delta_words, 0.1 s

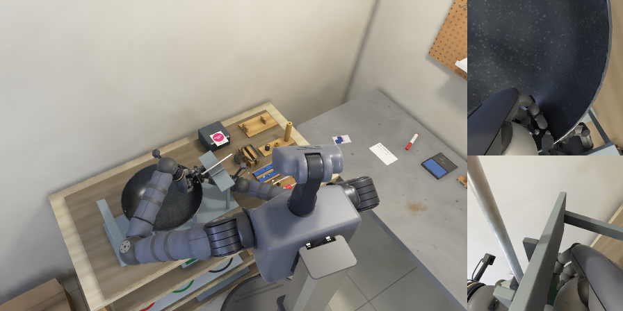R -137 1300 919, -73 -42 -54, -61 4 79, 0, tips 17 36 107, 19 53 108, 7 45 63, -10 42 56, -22 42 51. L -136 1299 911, 66 51 56, 38 -86 34, 4, tips 19 -32 106, 19 -57 107, 7 -44 66, -10 -42 60, -22 -40 54. Base. Camera 1478, 1 78 62, 100 -2 0

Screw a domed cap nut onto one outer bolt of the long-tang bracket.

R right 0 tipaway 0 open 1t501504498i501496497m500500500r500500500l500500500 L right 1 up 2 tipnear 19 ccw 12 tipright 16 open 1t499499500i499497500m500501504r500501503l500501502 B500500500
